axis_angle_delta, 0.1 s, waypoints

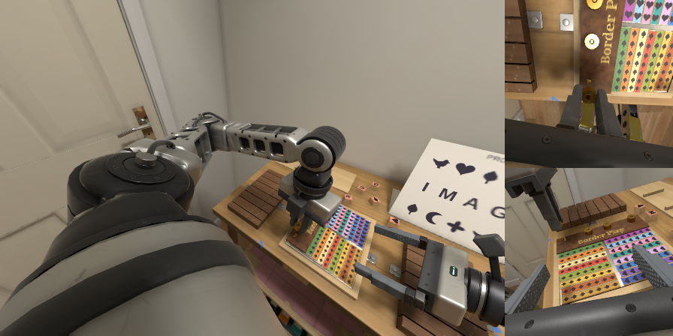R 392 82 85, -18 92 -34, 98 19 0, 110. L 306 207 83, 0 0 -100, 14 -99 0, 18. Base. Head 57 38. Camera 87 72 434, 43 66 -62, 84 -54 0

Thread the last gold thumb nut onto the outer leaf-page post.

right rotation: -0.02 -0.03 1.00 0.4
left position: 0.2 0.0 -2.4; rotation: -0.02 0.18 -0.98 0.5; gripper: 0.0
base: 0.0 0.0 0.0
head: -0.5 0.1
